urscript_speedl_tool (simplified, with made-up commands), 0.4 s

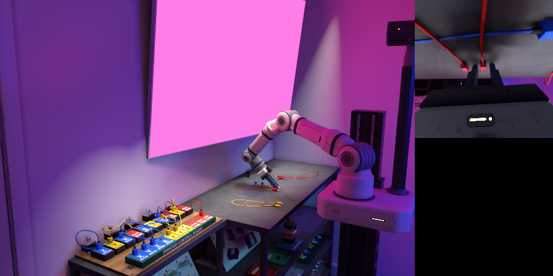R 382 633 2035, 65 74 -17, 25 0 97, 25. Base. Camera 654, 0 18 98, 100 0 0

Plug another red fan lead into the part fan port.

speedl(in_tool([0.000, 0.001, 0.002, 0.00, 0.00, 0.00]), a=5)
rq_move(255)
set_base([0.000, 0.000, 0.000])
